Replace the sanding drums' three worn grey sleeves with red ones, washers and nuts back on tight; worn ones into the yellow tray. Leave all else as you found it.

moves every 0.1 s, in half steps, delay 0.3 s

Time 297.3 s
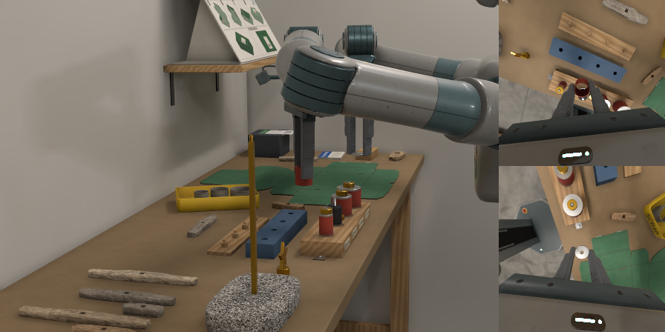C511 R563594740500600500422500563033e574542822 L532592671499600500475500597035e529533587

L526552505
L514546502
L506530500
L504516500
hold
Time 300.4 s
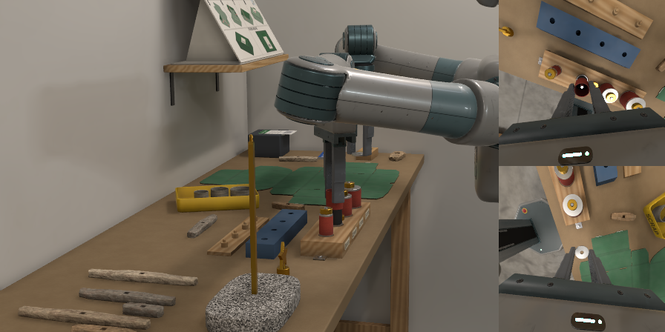C511 R563594740500600500422500563033e574542822 L542606673500600500475500597035e526539590

hold
hold
L502500500
L502502500
hold
hold
L502498500
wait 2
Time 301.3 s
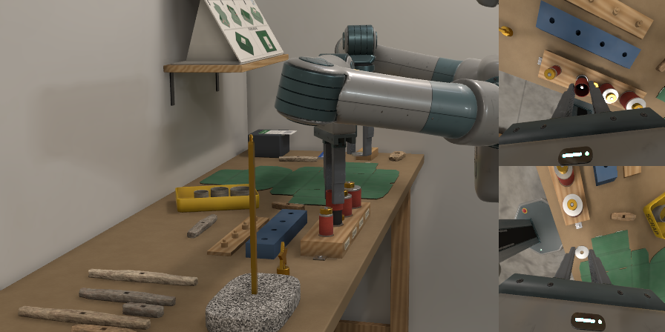C511 R563594740500600500422500563033e574542822 L542606673500600500475500597035e526539590

L502508500
L502520500
L502532500
L502538500e496520498
L502536500
L504530500500500500511
L504518500
L502510500
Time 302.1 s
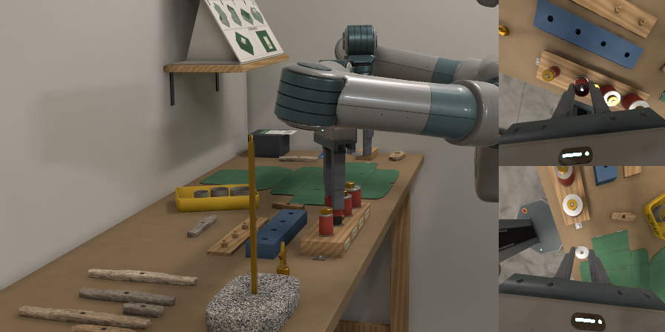C511 R563594740500600500422500563033e574542822 L542610672500600499475500597035e526541590

hold
hold
hold
hold
L502478500
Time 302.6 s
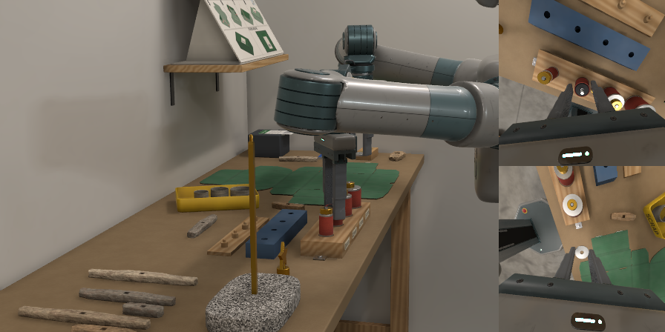C511 R563594740500600500422500563033e574542822 L542614672500600500475501597046e525543590

R502498498 L502456500
R497498482500498500500 L502424500
R489500458500496500500 L500402494
R478500423500494500500 L493404470e531452459
R469502393500492500500 L484418438
R462502369500492502500e426490376 L473446403
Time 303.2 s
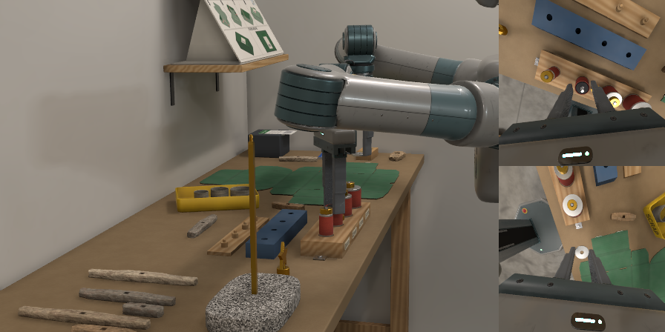C511 R563594739500600500422500563033e573542821 L542609672500600500475500597046e526541590

R458504355500490502500e428488366 L468470377
R458504351498490502500 L462486365
R458504349498490502500 L460492357500500500500
R458504351498490502500 L460494357
R456502351498490502500 L460496355
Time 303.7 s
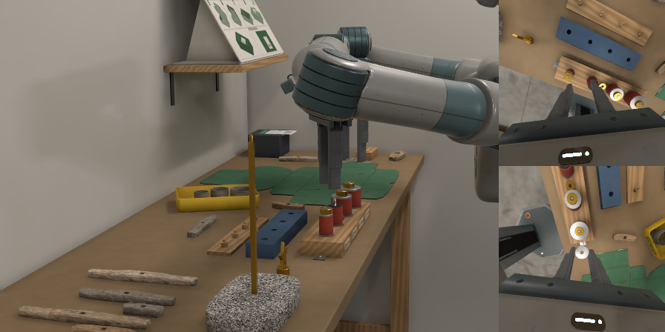C511 R556594717500600501419500558033e559539798 L538595658500600500475500597046e539538572

R458502353498490502500 L460496357
R460504359498490502500 L460496359
R466516377e483506379 L466496373
R471528401498494502500 L469496389
R482538435 L476496415
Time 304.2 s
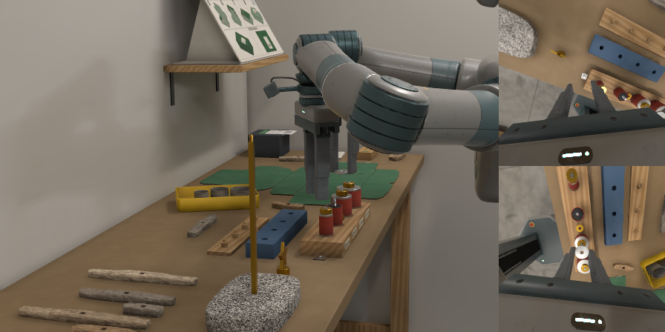C511 R547595689500600501415500553033e550540770 L529594631500600501475499597046e559547552

R491538466 L484496440
R496530488 L491496464
R500516498500498500500
R502506500
hold
